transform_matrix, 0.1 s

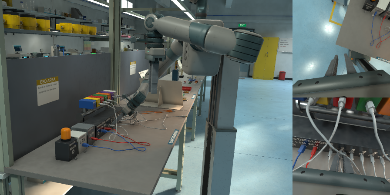R 545 -225 851, 64 -20 -74, -29 -96 0, 13. L 332 498 1219, 0 0 -100, 20 -98 0, 27. Base. Camera 392 1532 1405, -3 -98 -21, -100 3 4
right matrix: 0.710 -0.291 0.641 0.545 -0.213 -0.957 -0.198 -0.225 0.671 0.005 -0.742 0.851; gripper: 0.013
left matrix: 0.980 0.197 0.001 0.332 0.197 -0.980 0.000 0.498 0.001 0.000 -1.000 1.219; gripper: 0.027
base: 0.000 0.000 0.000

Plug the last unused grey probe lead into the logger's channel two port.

right matrix: 0.700 -0.291 0.652 0.549 -0.212 -0.957 -0.200 -0.226 0.682 0.002 -0.732 0.851; gripper: 0.000
left matrix: 0.981 0.196 -0.001 0.333 0.196 -0.981 0.002 0.497 -0.001 -0.002 -1.000 1.219
